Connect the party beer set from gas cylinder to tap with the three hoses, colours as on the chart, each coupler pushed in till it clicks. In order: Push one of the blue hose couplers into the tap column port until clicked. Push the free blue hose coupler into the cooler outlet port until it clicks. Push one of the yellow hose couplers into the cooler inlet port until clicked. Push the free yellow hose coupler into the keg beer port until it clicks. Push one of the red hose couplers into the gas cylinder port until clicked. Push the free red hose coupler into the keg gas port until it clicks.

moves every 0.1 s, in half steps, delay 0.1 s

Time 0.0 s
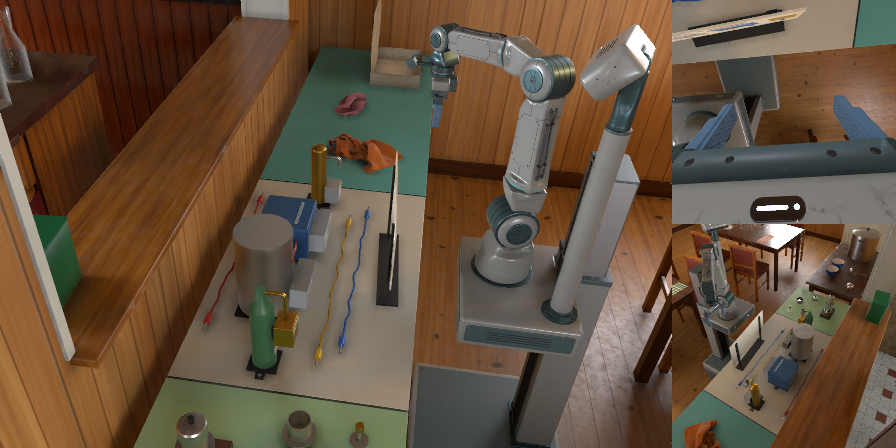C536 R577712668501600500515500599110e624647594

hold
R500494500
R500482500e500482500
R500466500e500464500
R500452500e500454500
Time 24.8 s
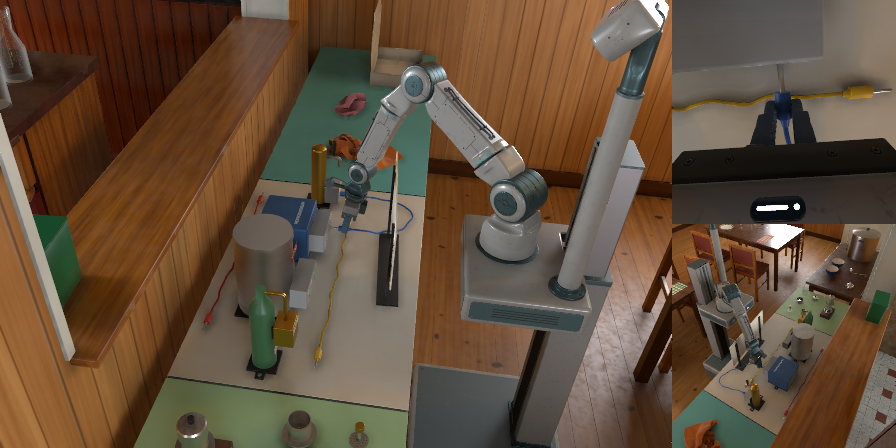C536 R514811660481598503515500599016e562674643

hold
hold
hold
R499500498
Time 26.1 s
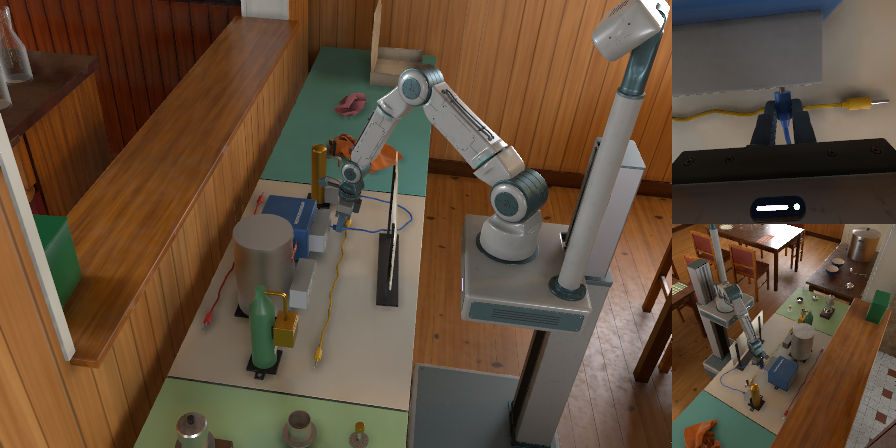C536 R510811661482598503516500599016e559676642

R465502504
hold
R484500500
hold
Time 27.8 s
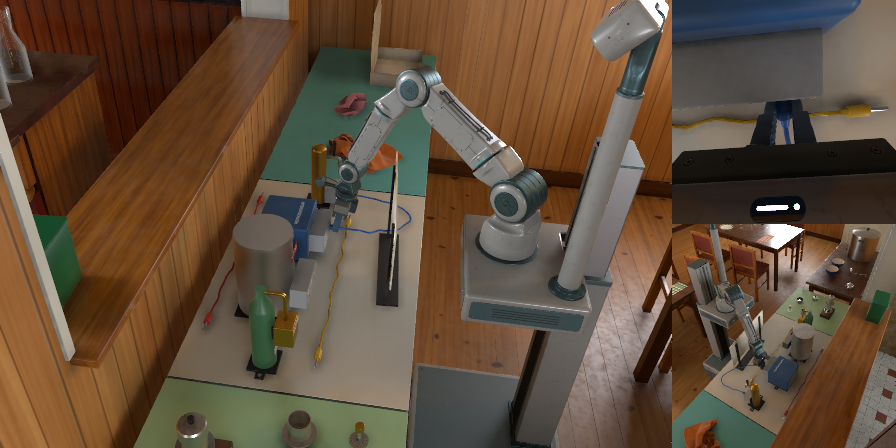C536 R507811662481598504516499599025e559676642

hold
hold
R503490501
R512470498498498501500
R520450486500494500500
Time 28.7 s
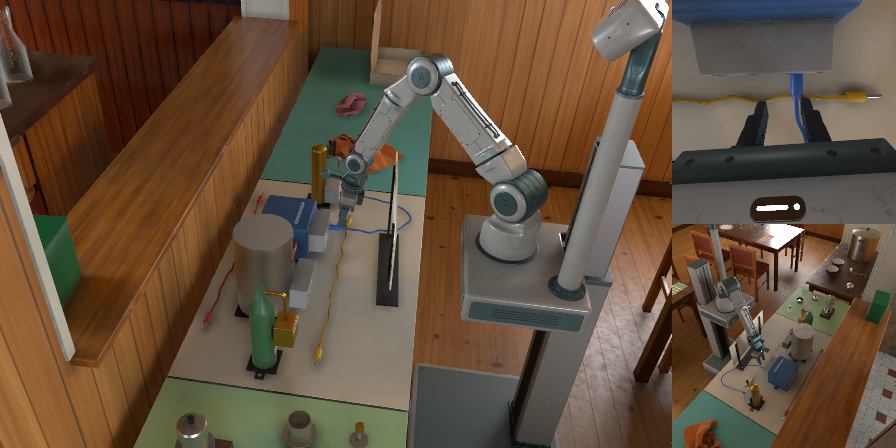C536 R512799655480598502507499600036e565665637

R491488379504456500500
R489496380503454501500
R487500379504454502500
R486504377504454502500
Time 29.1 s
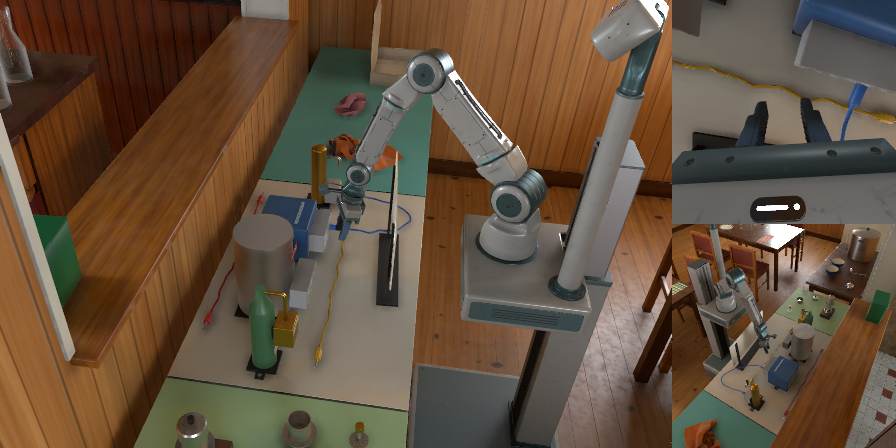C536 R510795627479598498472496596036e560658621

R482508375504454502500
R483510376504454502500
R484510378504456502500
R487510379504456502500
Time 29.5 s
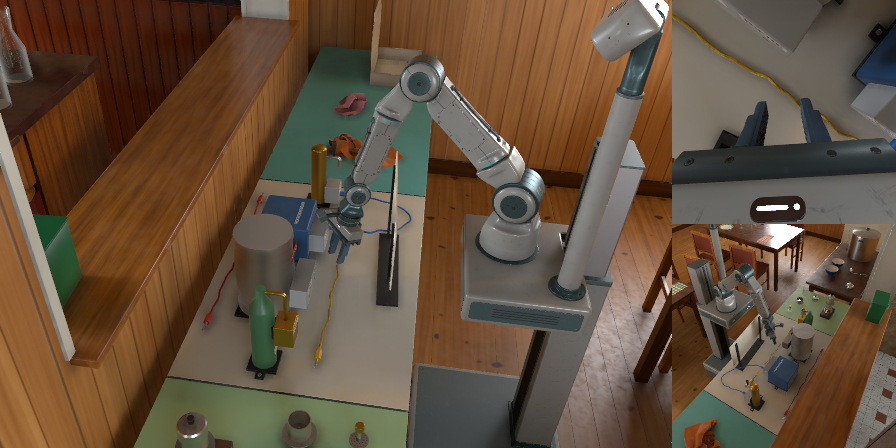C536 R507797604479598495445492583036e555658610

R485512380502456503500
R485514380502456503500
R485514380502456503500
R487514379502456503500
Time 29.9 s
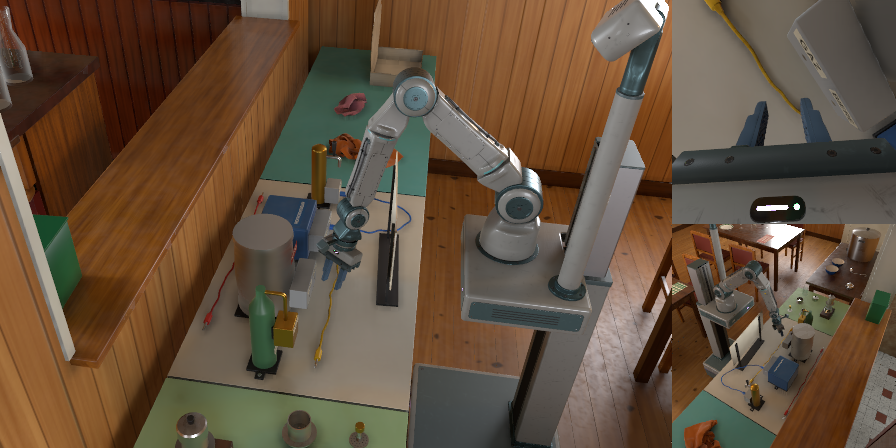C536 R504799579479597490422489561036e549660595

R487518379502456503500
R485522380501456506500
R487530383500458504500
R489538403500464504500
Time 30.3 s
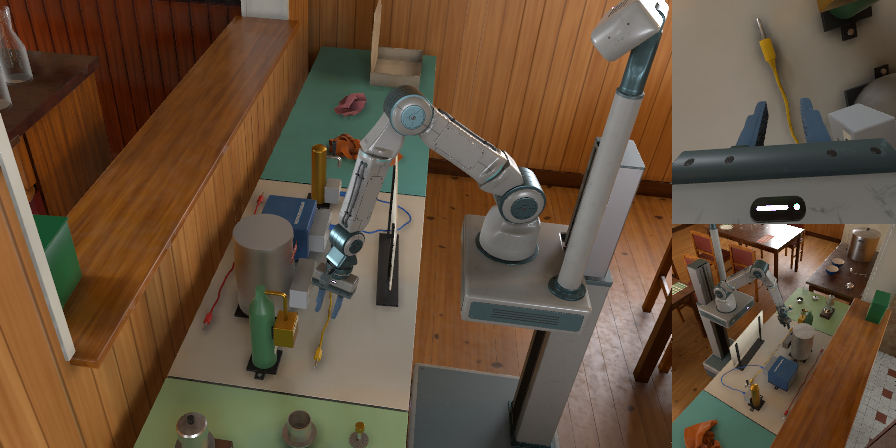C536 R501803553480597485407486533036e544665581

R492542440501478502500
R495538475500490500500
R499520494
hold
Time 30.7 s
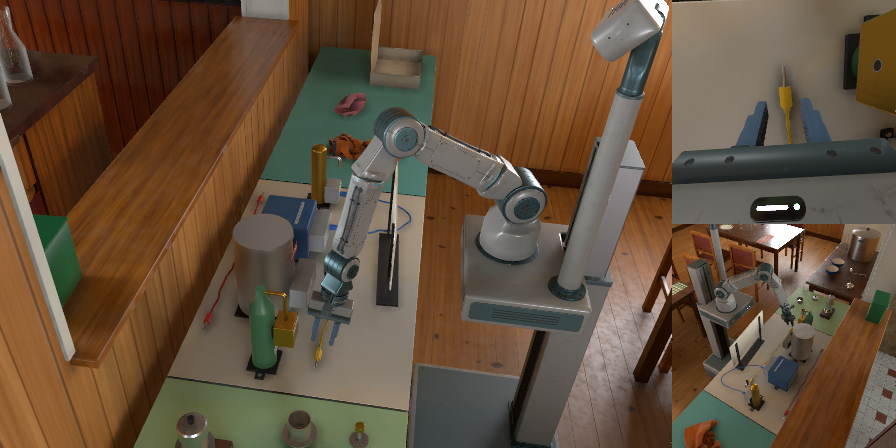C536 R499811539482597482402485515036e539674572

hold
hold
R495512507
R492526509
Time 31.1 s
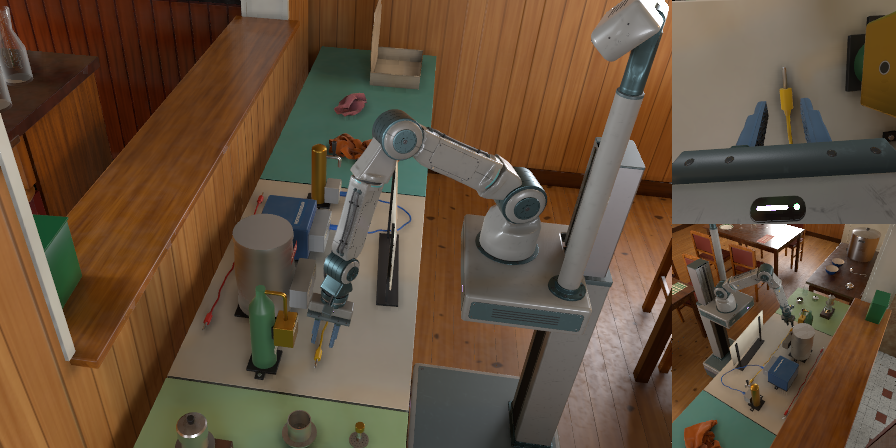C536 R499812539482597482402485515036e538675572

R493536508
R496538505
R499534503
R498526501
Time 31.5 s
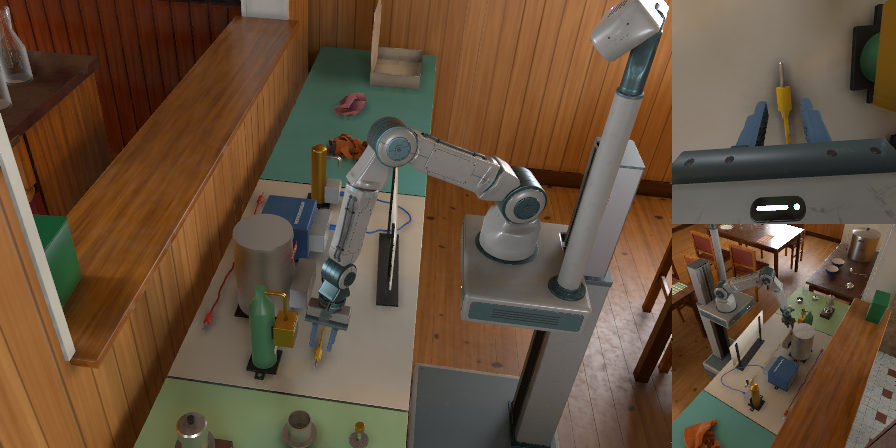C536 R498819540482597482402485515036e536680572

R498518501
R500512500
hold
hold
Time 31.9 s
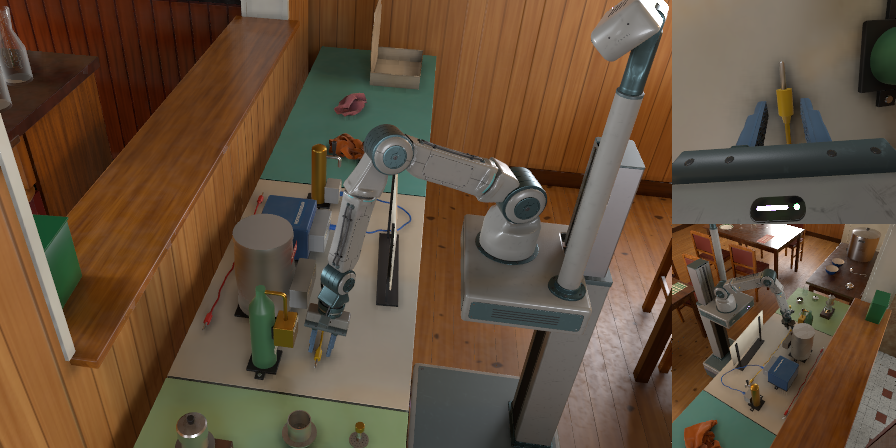C536 R498823541482597482402485515036e534683571

R500500500
hold
R500500500500500500464
hold
hold
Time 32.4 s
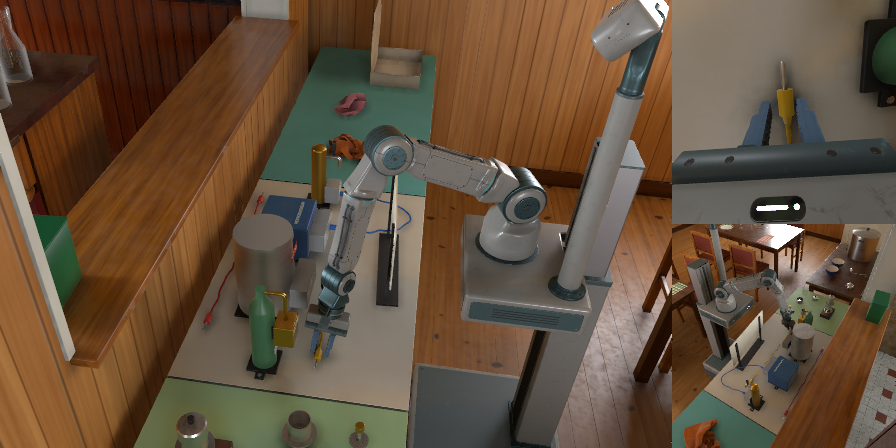C536 R498823541482597482402485515016e534684571

hold
R500496500
R502474499
R502450496498502501500
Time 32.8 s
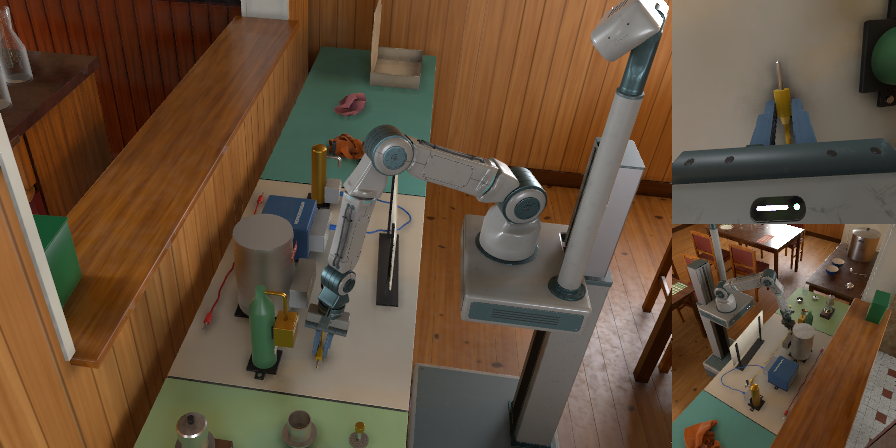C536 R498823541482597482402485515016e534683571

R506424485498508504500
R509408472498512504500
R510396460497514502500
R508392457496516500500
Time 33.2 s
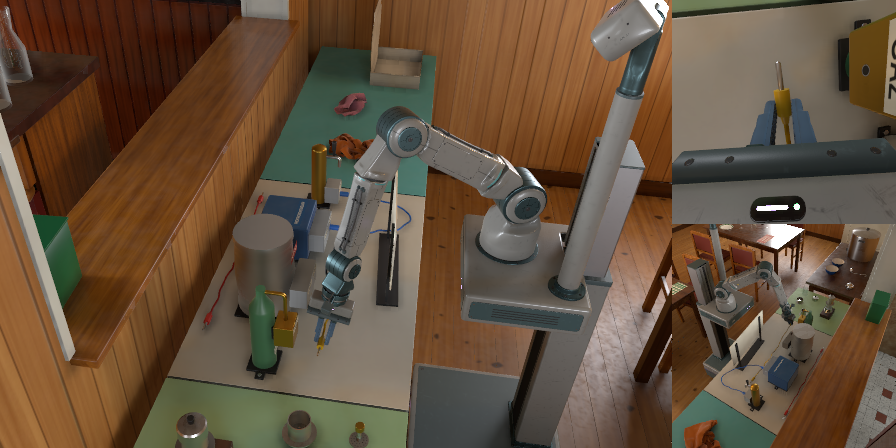C536 R499806536479596481404483522016e541671570

R505378449496518500500
R505362440495520498500
R508352433492520498500
R510352437490520499500
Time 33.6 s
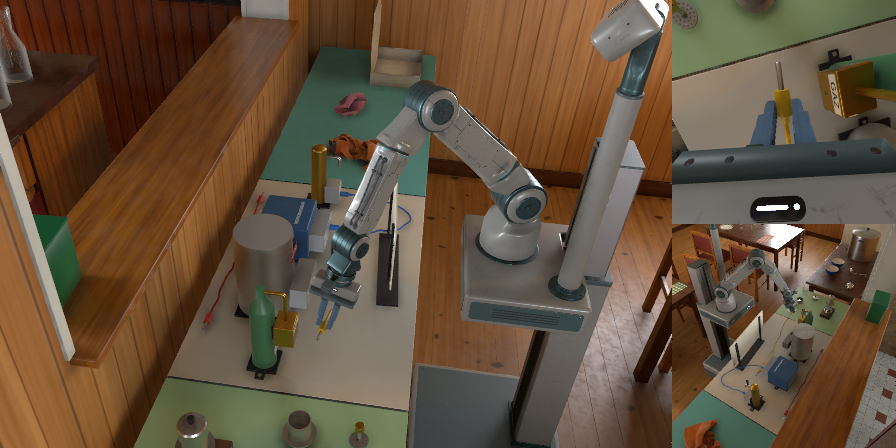C536 R500779525476595481408484535016e555655569

R514352439488522500500
R519352441488522502500
R522350442485524506500
R522350442483528507500
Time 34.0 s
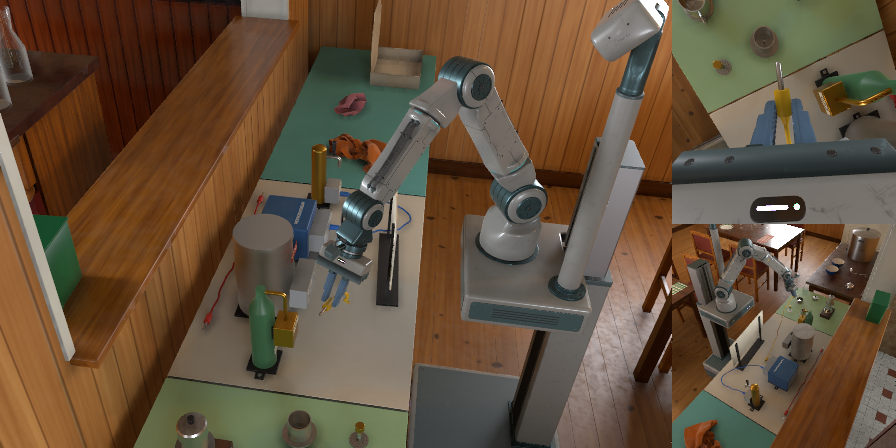C536 R503747512472593477415487551016e573641571

R519350441483532507500
R515350441484536509500
R507348443485544513500
R499348445486552515500
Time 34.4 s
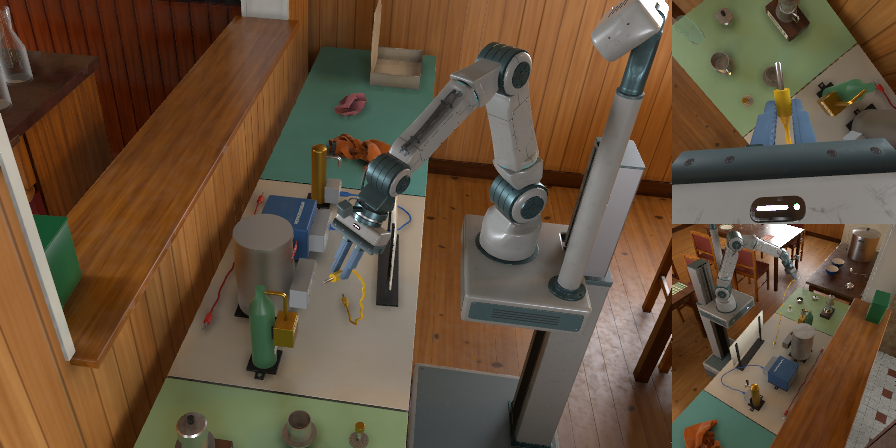C536 R507715499460588475431489572016e591633570

R487354452487566514500
R474366466489578513500
R467396494494584510500
R465428524498588508500
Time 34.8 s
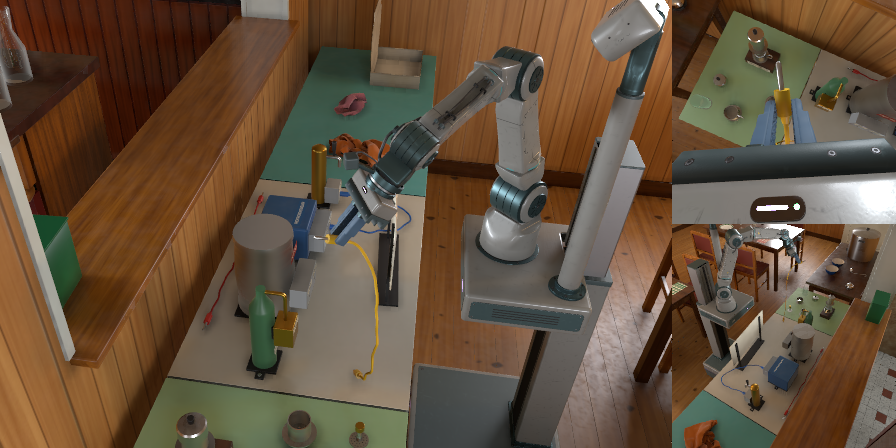C536 R504686490443582493475491596016e596633564

R467458551499588503500
R469478568499588498500
R472494585497588495500
R478506600495588491500
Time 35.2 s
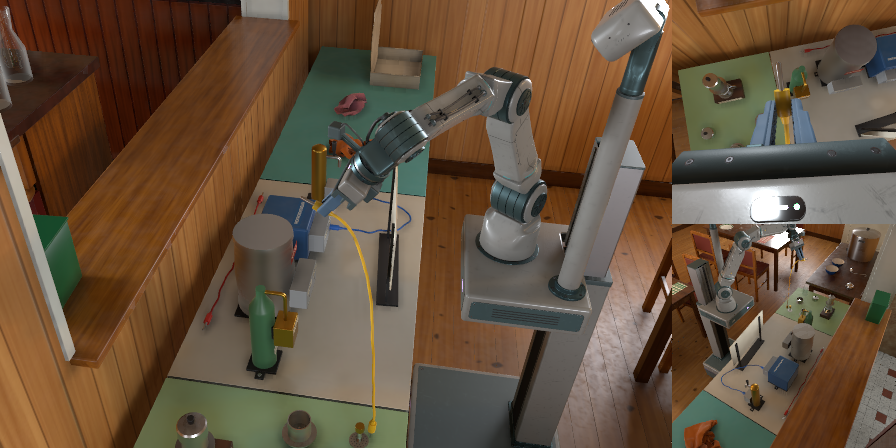C536 R497677504452581532545492589016e585641550

R489514619492588491500
R501520635490586490500
R516526647485576490500
R527532653482564492500
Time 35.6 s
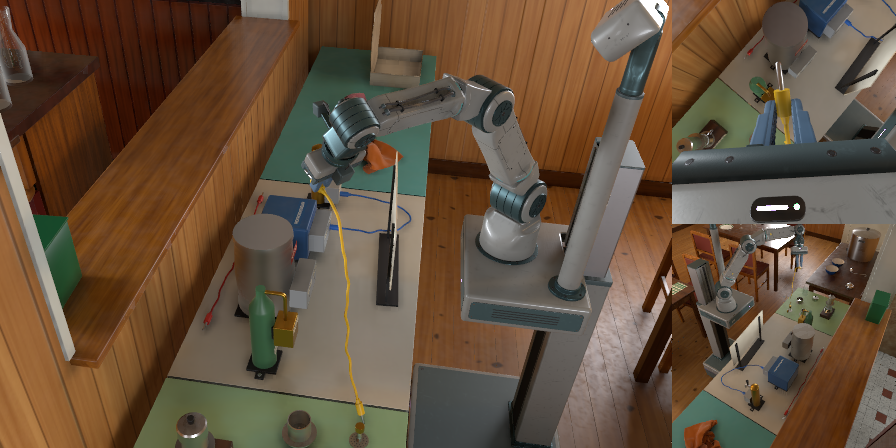C536 R496680527479586547585492553016e579643551

R534538653483550494500
R536546649484538495500
R535556643485526497500
R534564642487516498500
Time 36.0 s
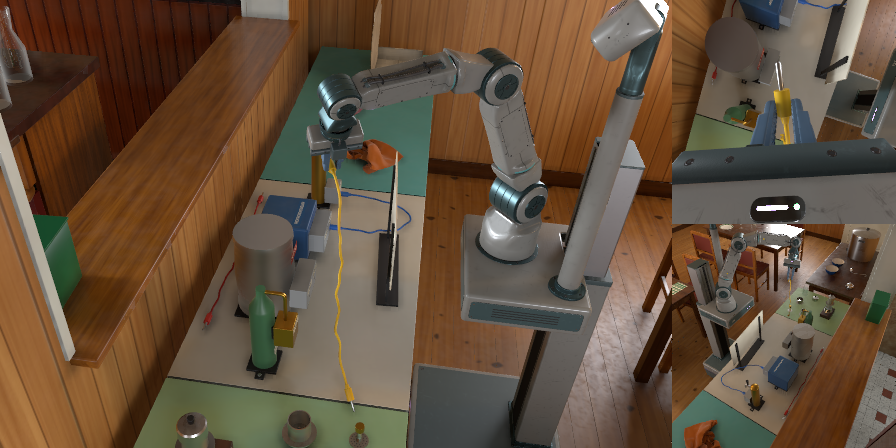C536 R503689559497592540597493522016e586635566

R530572639488510500500
R526578635491506500500
R523586630492502502500
R520594624492500502500
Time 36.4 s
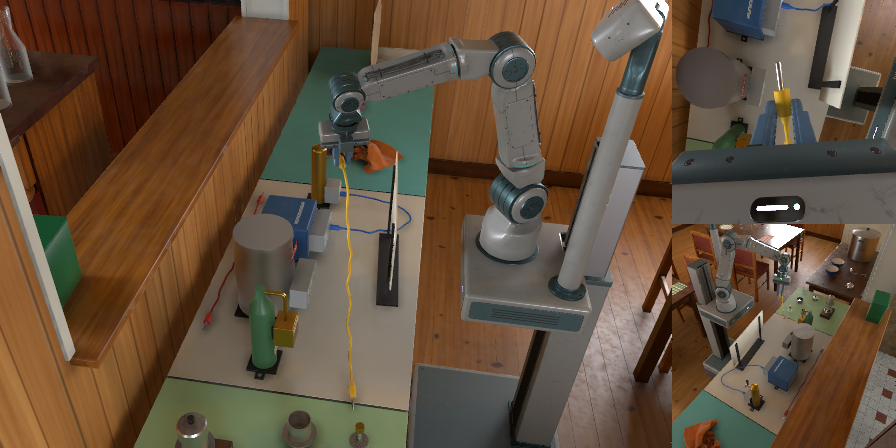C536 R509705588500595532599495515016e594631578

R517602619491500500500
R514608614493500499500
R513616608493500499500
R511622602491500500500
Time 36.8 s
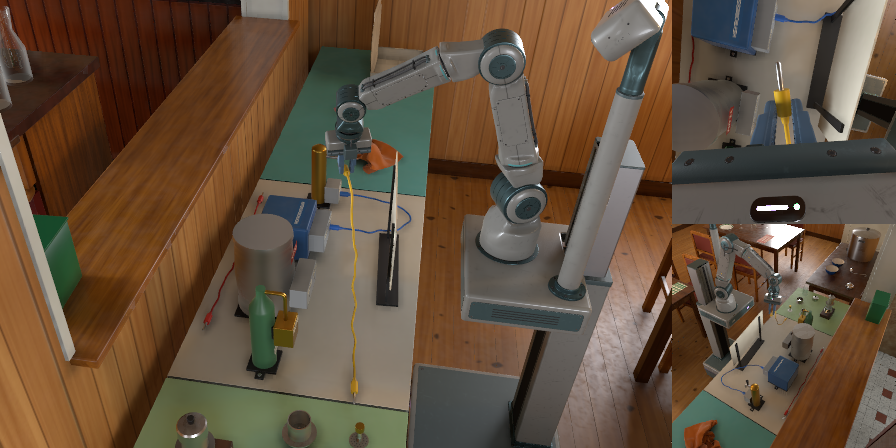C536 R512727613500596526599496516016e592631583

R509630594492494502500
R508636583492486502500
R509642569493470499500
R507646558493456499500
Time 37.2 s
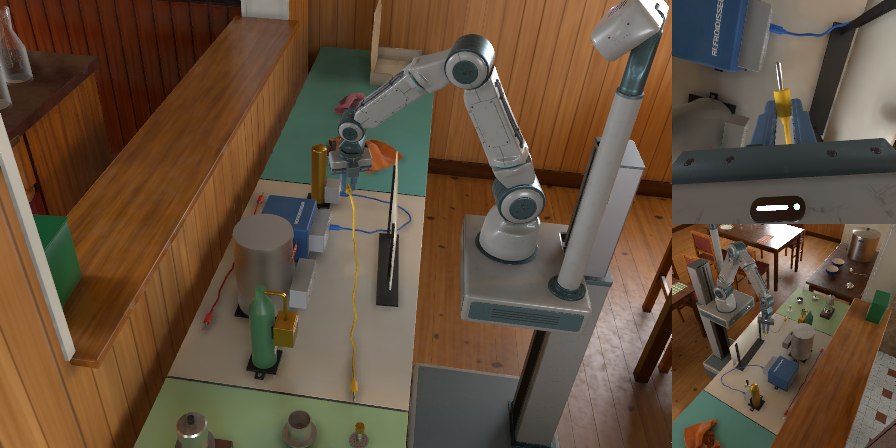C536 R515759634498598520596497526016e573640593

R506646543496436500500
R506640527496420500500
R502626512498414501500
R498614505498412501500
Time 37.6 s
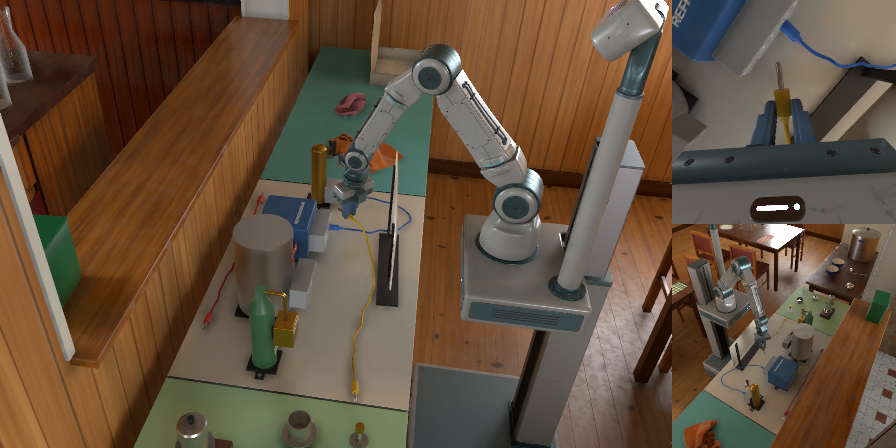C536 R517788641490599513571498571016e560653612

R493600499499416503500
R489586497498424505500
R491562496499442507500
R494540497500462504500
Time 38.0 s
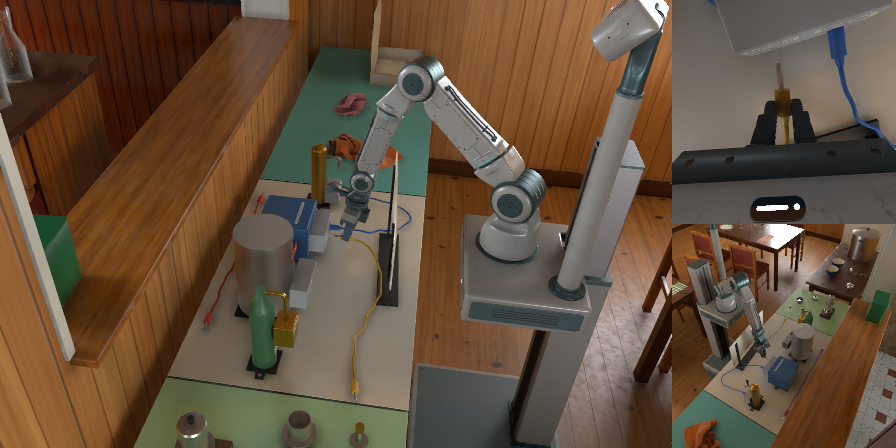C536 R516807641482598505524500597016e556666629

R496518498501480502500
hold
hold
hold
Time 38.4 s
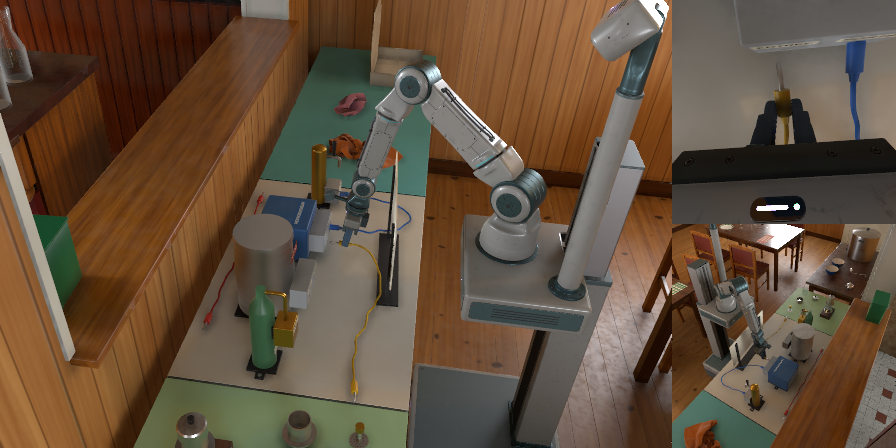C536 R515809641481598503516500599016e556668631

R494502506
R488504511
R485504511500498500500
R487500505
R490498503
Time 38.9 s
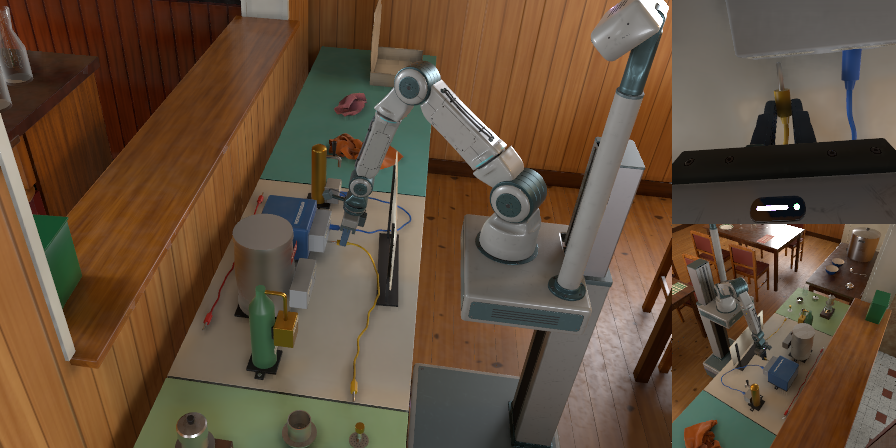C536 R513810642481598503515500599016e556670632

R490500503
R488500502
R488500500
hold
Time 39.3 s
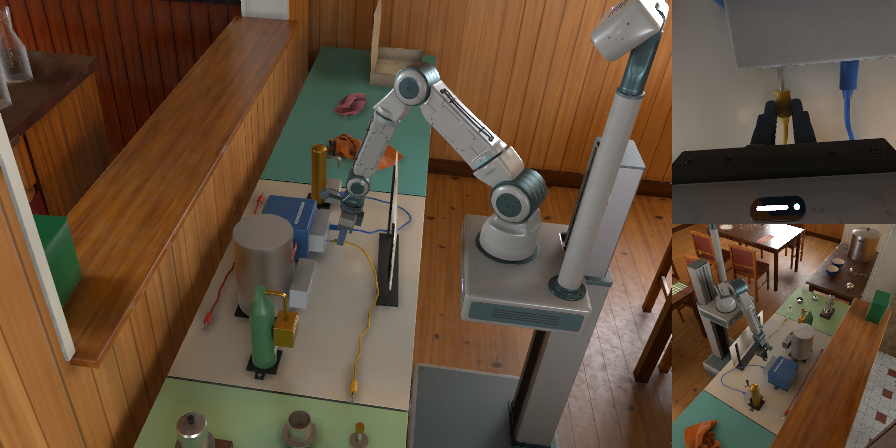C536 R511810643481598503515500599016e556670632

hold
hold
R491500500
R485500502
R479500503
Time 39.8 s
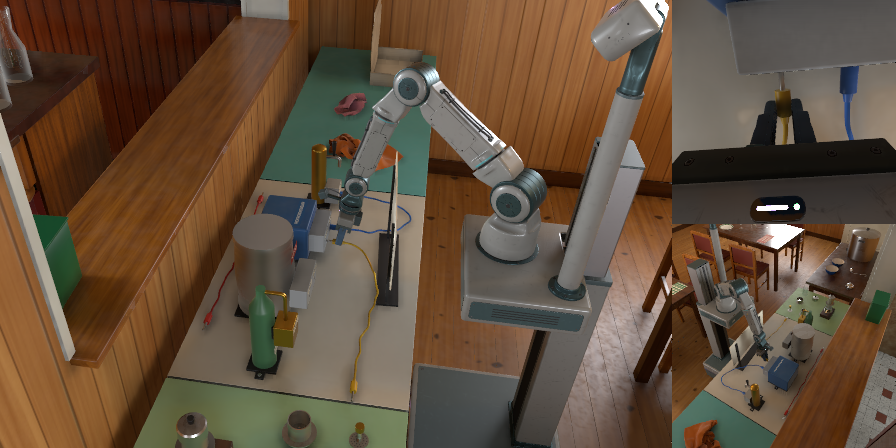C536 R510810643481598503515500599016e555671632

R472498504
R468498504
R471498505
R466500505
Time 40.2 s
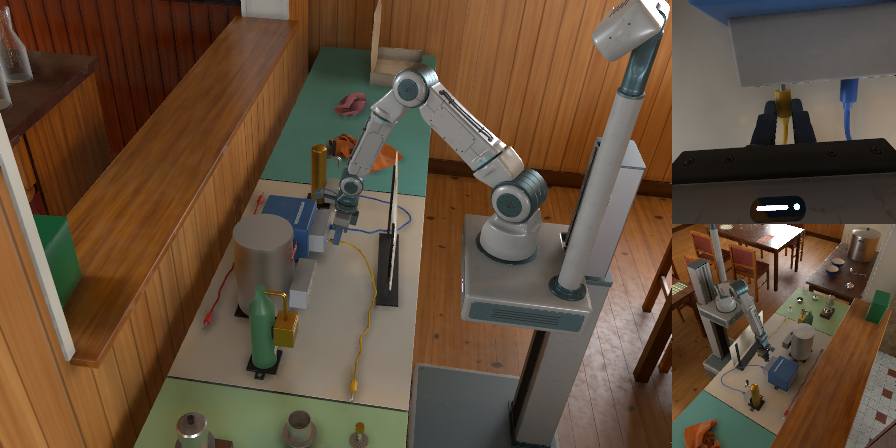C536 R508810643483599503515500599016e555672633

R465500506
R466498505
hold
hold
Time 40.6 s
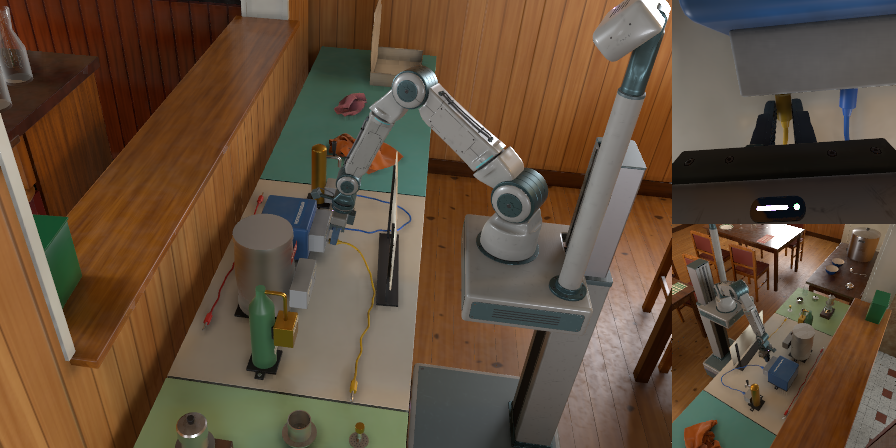C536 R505810644483599503515500599016e554673633

hold
hold
R496498500
R502498499
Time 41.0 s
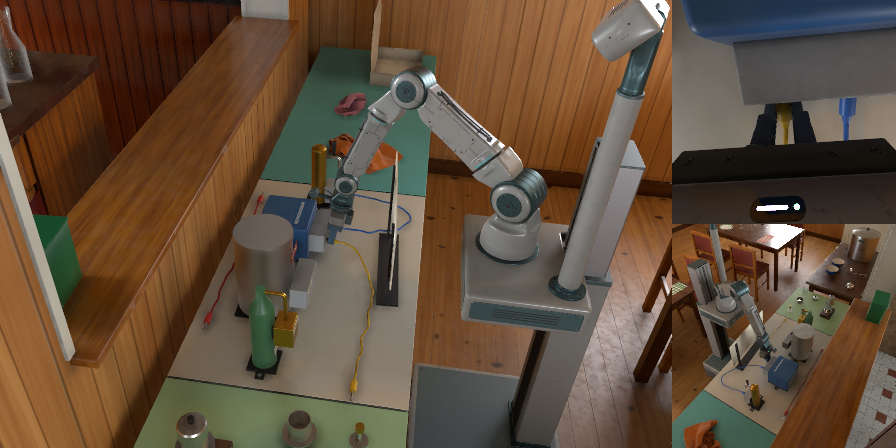C536 R504810644483598503515500599016e554673633

R503498498
R504498500
hold
hold
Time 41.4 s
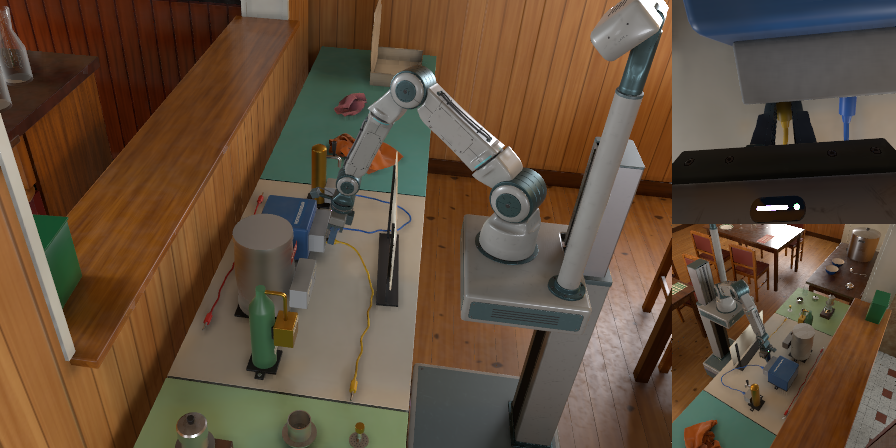C536 R504810644481598503515500599016e554673633

R500500500500500500500
hold
hold
hold
R502500499500500500520
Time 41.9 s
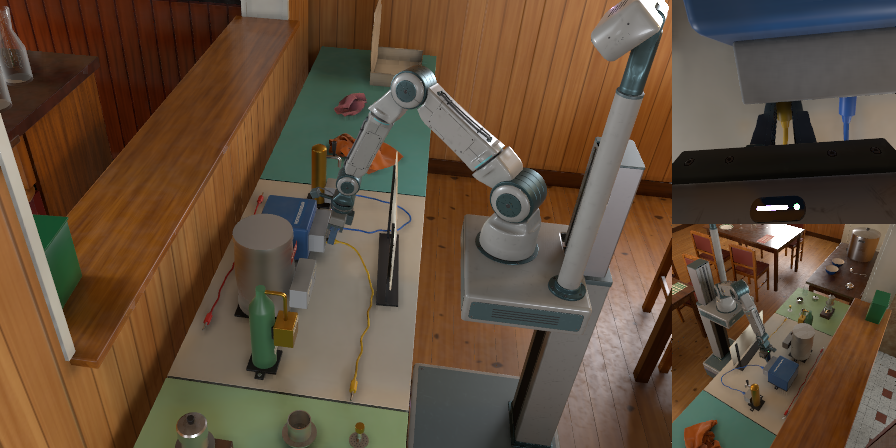C536 R504810644481598503515500599016e554673633

hold
hold
hold
R503490501
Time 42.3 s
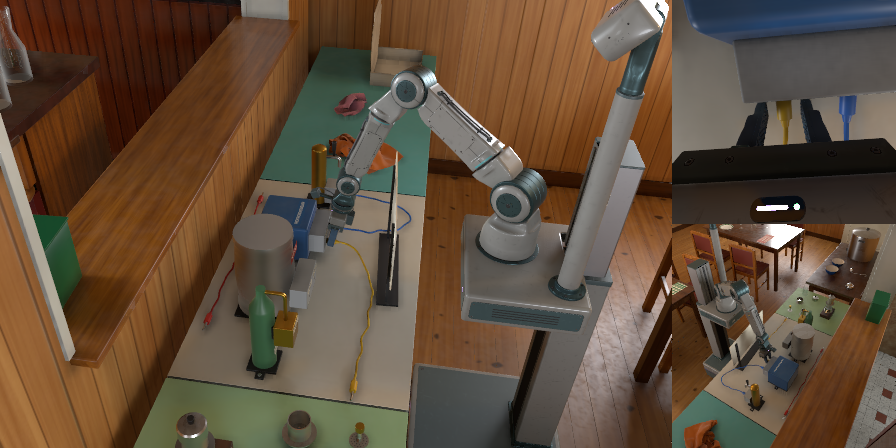C536 R504810644481598503515500599036e554673633

R512470500
R521450488499496498500
R524436461497486499500
R521440431497474499500
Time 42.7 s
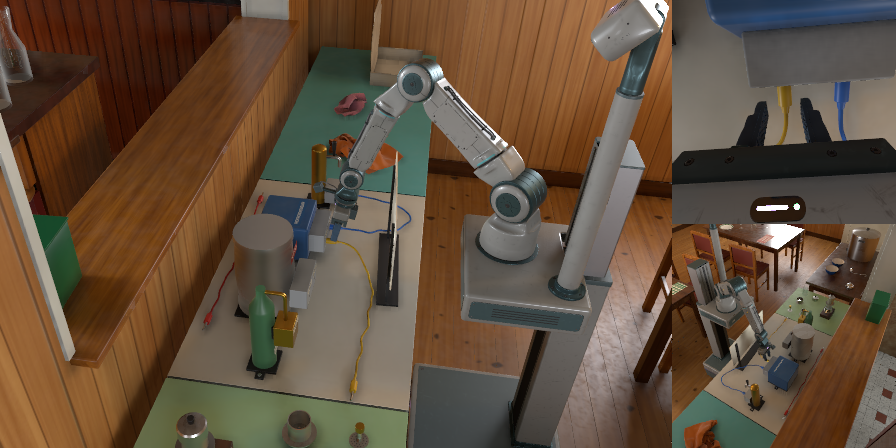C536 R507803642481598502513500599036e558668632

R516458402499462498500
R509480382498456497500
R504494373496454498500
R503502376496452498500
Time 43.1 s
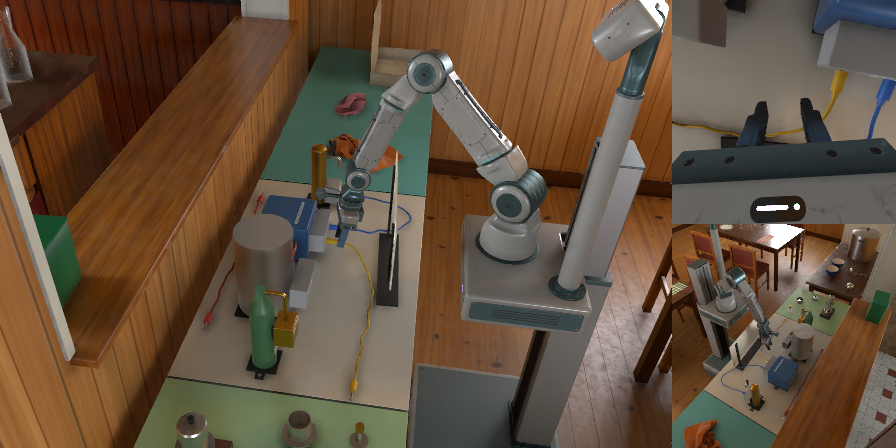C536 R510795618483598495481502598036e561658623

R504506378497454499500
R506508377498456501500
R508508376499456503500
R508508376498456504500
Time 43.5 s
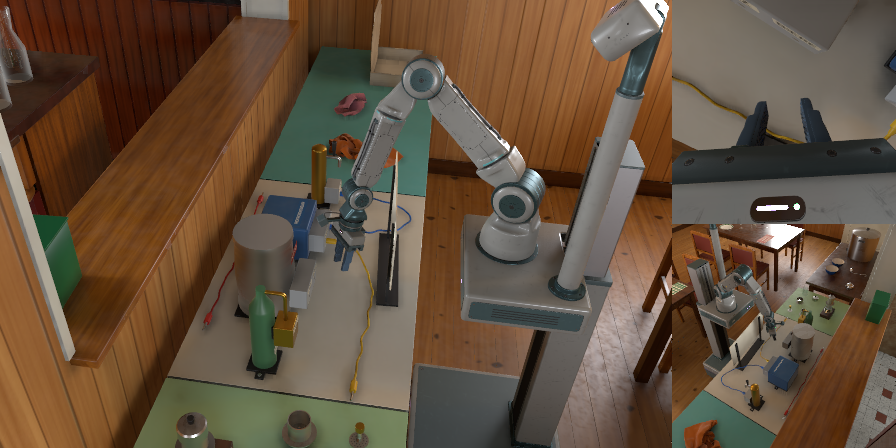C536 R511796592485598488450503586036e555658612

R511510377498458504500
R512510378496460505500
R512510376496460505500
R513510378496460505500
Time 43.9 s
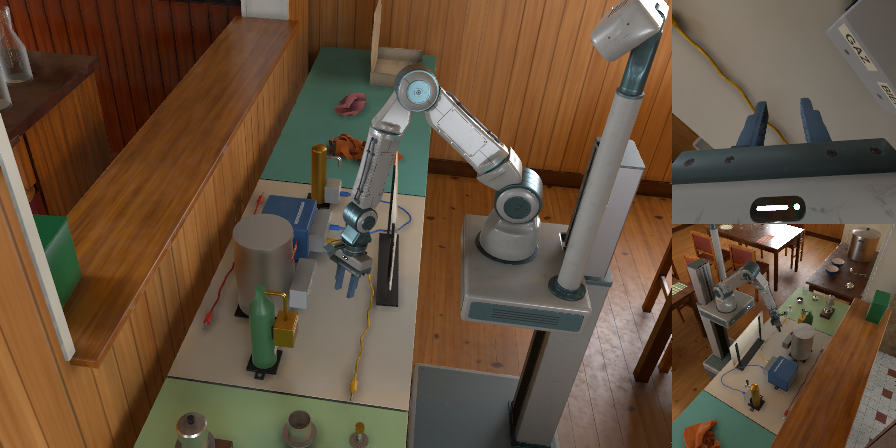C536 R513798569486598482429503570036e551659601

R512510376496460505500
R513510373496460505500
R515514368494456506500
R514518366494456506500
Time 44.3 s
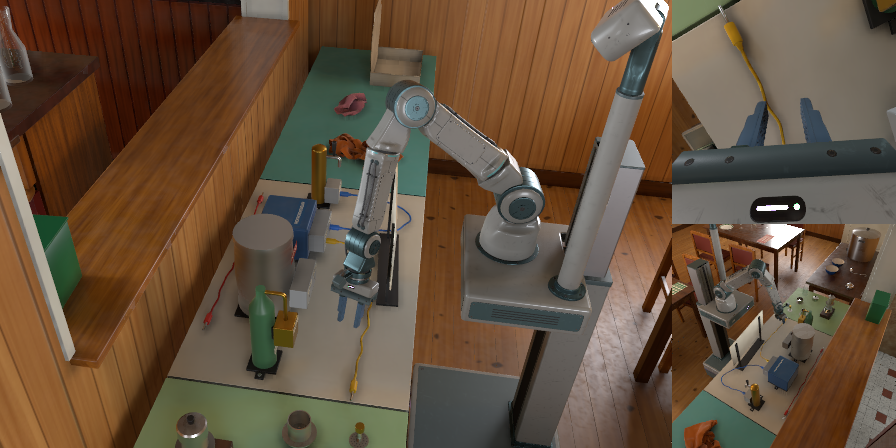C536 R517801539490596475409501542036e545663583

R514526370493458504500
R512532387495464503500
R507540432497476502500
R504536470
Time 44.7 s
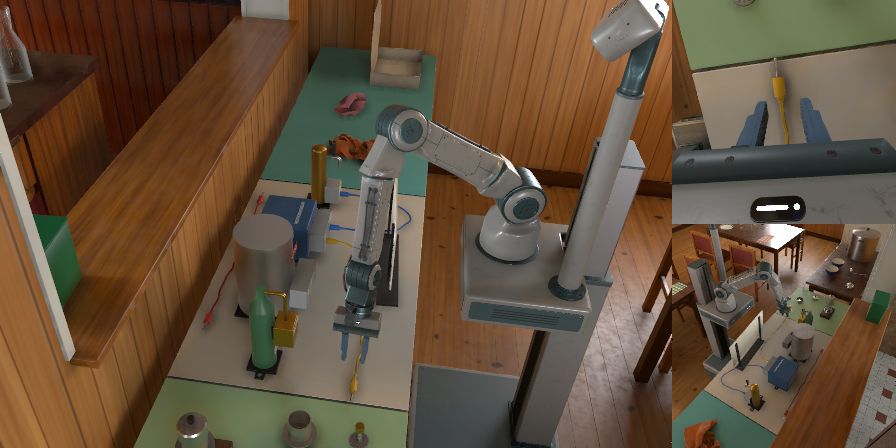C536 R519808516495595470401500517036e540673571

R501520493498498501500
hold
R501500502
hold
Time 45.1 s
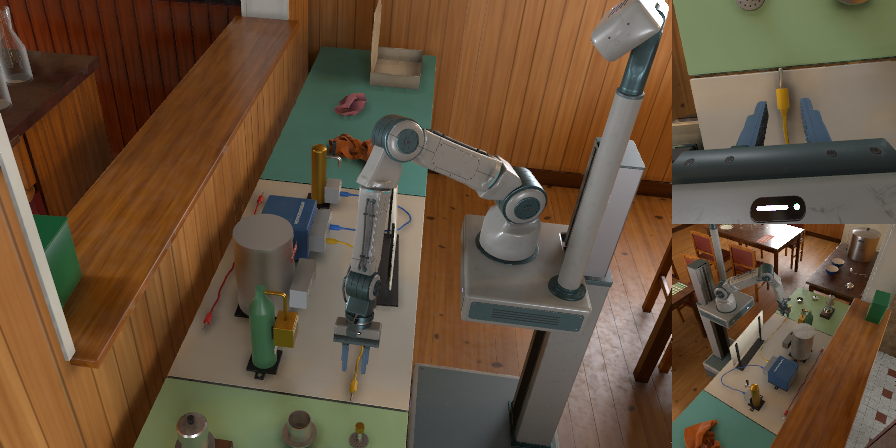C536 R519810515495595469401500516036e539675570

R500506500
R500522500
R500538500
R500546500
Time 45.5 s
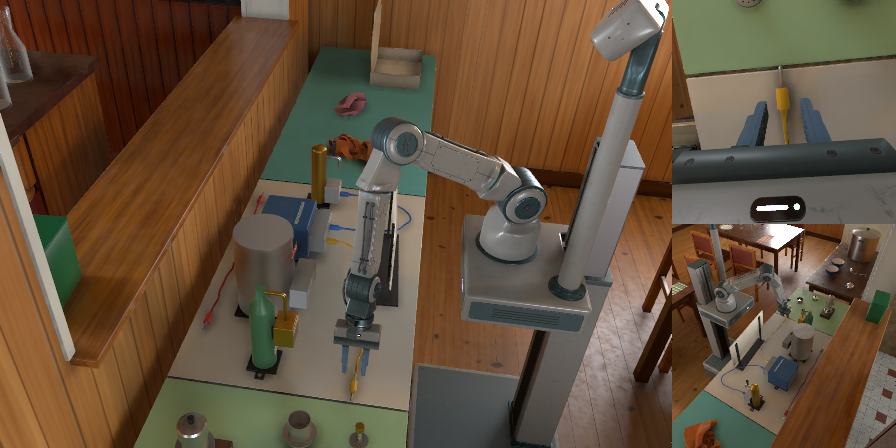C536 R519814515495595469401500516036e538676568

R498546501
R500538500
R501528502
R500516500
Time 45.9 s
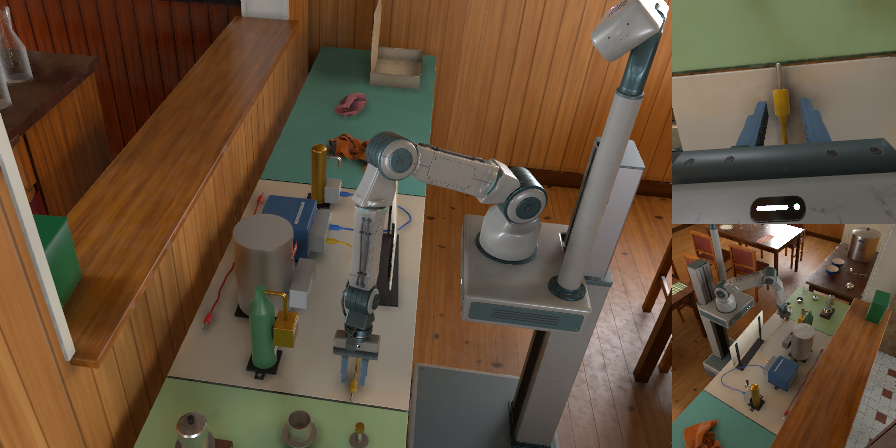C536 R519823515495595469401500516036e535684564

R498508501
R500504500
hold
hold
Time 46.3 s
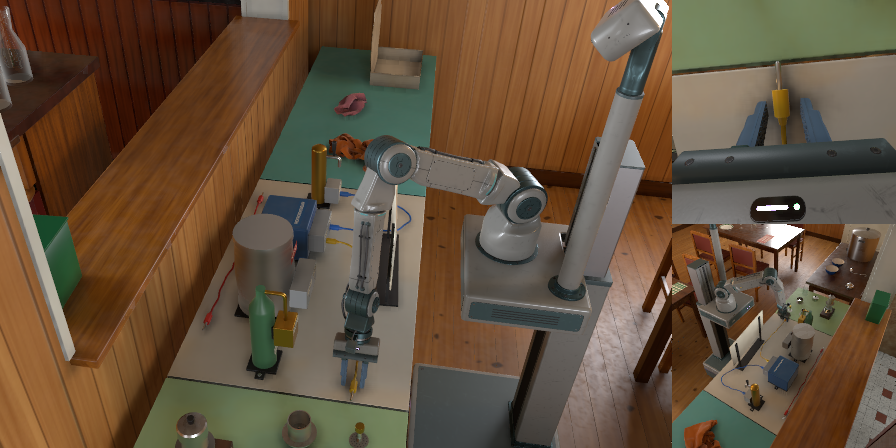C536 R519824515495595469401500516036e535685563

hold
R500498500500500500464
hold
R500500500
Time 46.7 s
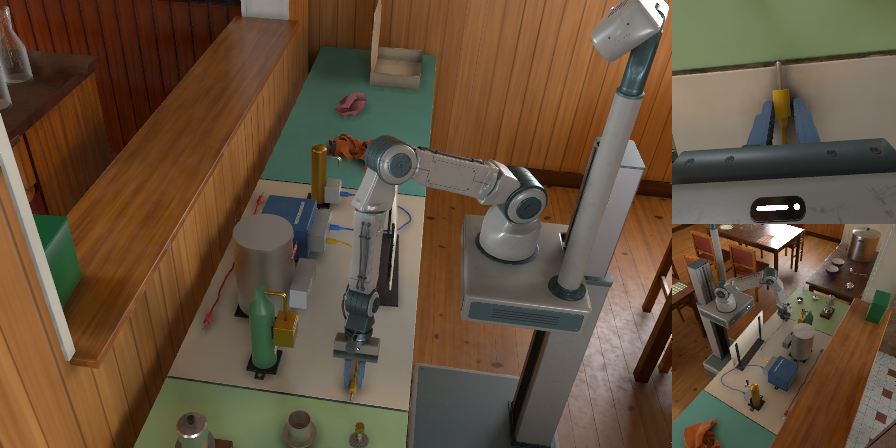C536 R519824515495595469401500516016e535685563

hold
R500492500
R501472502
R497448511500508500500
R494430533503526501500
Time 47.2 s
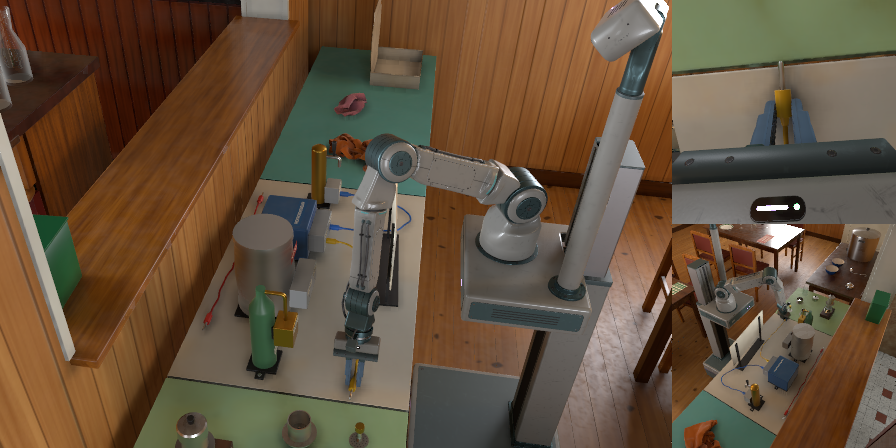C536 R519822515495595469401500516016e536683564

R489430554503542501500
R487448567503552501500
R485468575503558501500
R483482579504560500500
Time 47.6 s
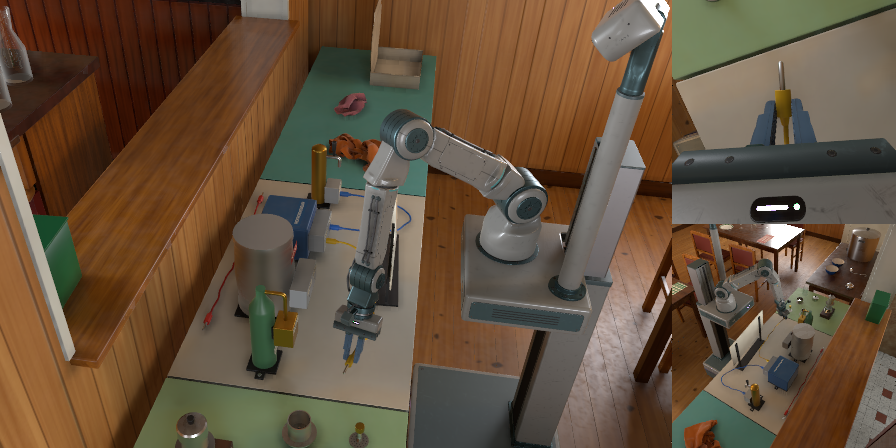C536 R517809525486595473409499542016e544669565

R484488578504558500500
R484492581504558500500
R485496582503560498500
R485498582503560498500
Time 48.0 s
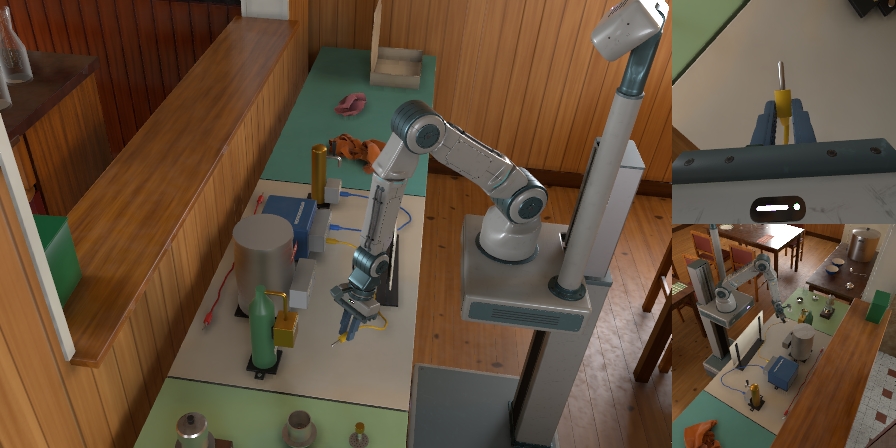C536 R514805542477596484435497576016e549664562

R485500584503560498500
R486500586502558499500
R488502592502558499500
R486502597500560500500
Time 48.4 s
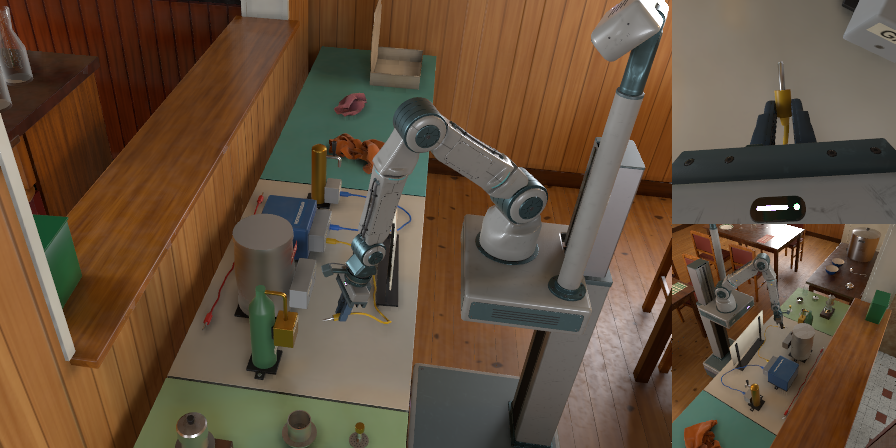C536 R511805559474596497474496596016e549663563

R487502599498558501500
R490502600496550505500
R492502592497542506500
R496500571497530506500
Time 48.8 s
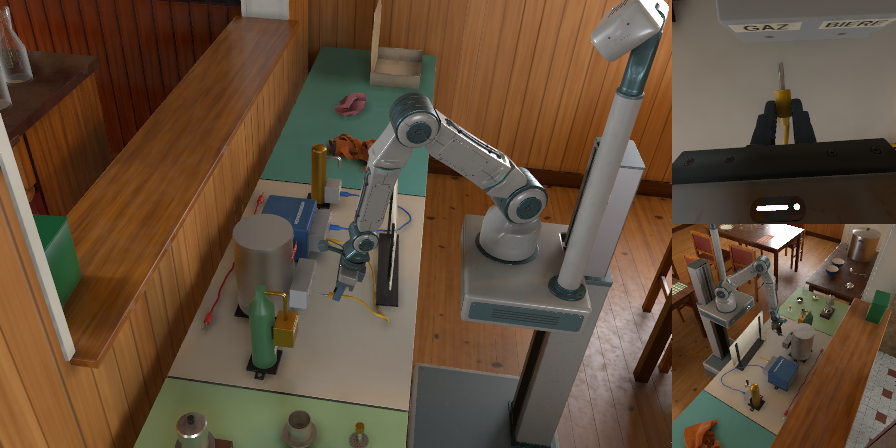C536 R508806580473596507515497599016e546663571

R500500544498518505500
R500500521499508503500
hold
hold
